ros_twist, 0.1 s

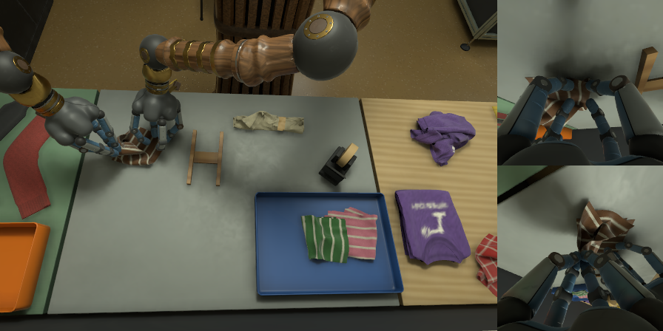R 497 -451 97, 14 36 -92, -43 86 27, 0, tips 0 -9 180, 11 1 182, 1 9 183, -9 0 183. L 427 -350 27, 38 -18 -91, -32 90 -31, 39, tips 0 29 178, 30 0 178, 0 -30 179, -31 0 179. Base. Camera 824 -112 800, -37 7 -93, 1 100 7

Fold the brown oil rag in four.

right_twist: {linear: {x: 0.000, y: 0.000, z: 0.000}, angular: {x: 0.00, y: 0.00, z: 0.00}}
right_gripper: {position: 0.000}
right_thumb: {thumb_x: 0.000, thumb_y: 0.000, thumb_z: 0.000}
right_index: {index_x: 0.000, index_y: 0.000, index_z: 0.000}
right_middle: {middle_x: 0.000, middle_y: 0.000, middle_z: 0.000}
right_ring: {ring_x: 0.000, ring_y: 0.000, ring_z: 0.000}
left_twist: {linear: {x: 0.000, y: 0.000, z: 0.000}, angular: {x: 0.00, y: 0.00, z: 0.00}}
left_gripper: {position: 0.032}
left_thumb: {thumb_x: 0.000, thumb_y: -0.021, thumb_z: -0.003}
left_index: {index_x: -0.023, index_y: -0.006, index_z: 0.004}
left_middle: {middle_x: 0.000, middle_y: 0.026, middle_z: 0.001}
left_ring: {ring_x: 0.023, ring_y: 0.000, ring_z: 0.001}
cmd_vel: {linear: {x: 0.000, y: 0.000}, angular: {z: 0.00}}
